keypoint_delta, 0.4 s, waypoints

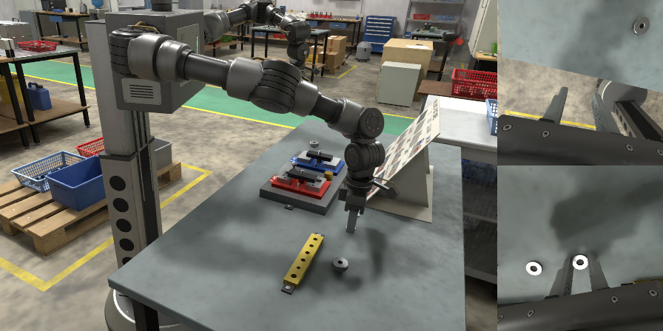R 295 559 799, 0 100 0, -35 0 -94, 24. L 213 421 1545, 0 100 0, -47 0 -88, 40. Base. Camera 1422, 1 44 90, 100 -3 0

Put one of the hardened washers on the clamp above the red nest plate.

R492457513491501478508501523 L500500500500500500500500500 B500500500
